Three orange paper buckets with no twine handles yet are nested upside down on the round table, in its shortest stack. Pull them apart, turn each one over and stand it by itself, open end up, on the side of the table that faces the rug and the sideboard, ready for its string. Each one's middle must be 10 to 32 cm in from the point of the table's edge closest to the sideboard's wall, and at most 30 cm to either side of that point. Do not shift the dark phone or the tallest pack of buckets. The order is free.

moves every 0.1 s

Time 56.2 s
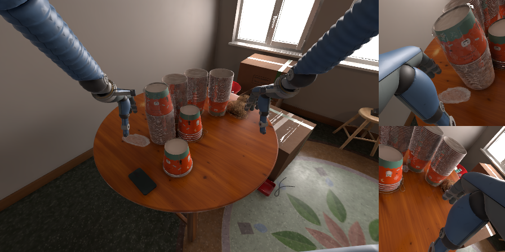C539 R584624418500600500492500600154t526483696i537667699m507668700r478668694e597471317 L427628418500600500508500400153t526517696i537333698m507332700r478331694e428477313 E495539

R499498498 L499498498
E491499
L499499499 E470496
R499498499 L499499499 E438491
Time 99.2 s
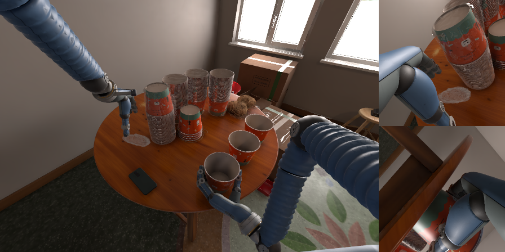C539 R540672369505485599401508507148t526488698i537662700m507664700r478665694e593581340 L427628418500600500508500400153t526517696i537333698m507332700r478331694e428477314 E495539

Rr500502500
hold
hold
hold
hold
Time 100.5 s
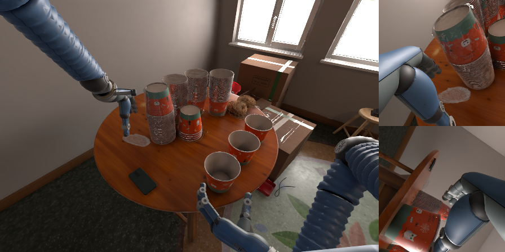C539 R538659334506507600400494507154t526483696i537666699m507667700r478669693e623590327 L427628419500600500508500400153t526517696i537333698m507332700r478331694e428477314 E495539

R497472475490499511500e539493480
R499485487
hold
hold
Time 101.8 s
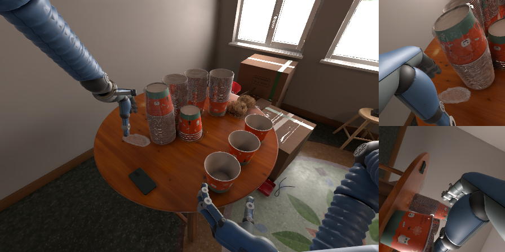C539 R538654330505514599401487507154t526483696i537666699m507667700r478669693e632589322 L427628419500600500508500400153t526517696i537333698m507332700r478331694e428477314 E495539

done
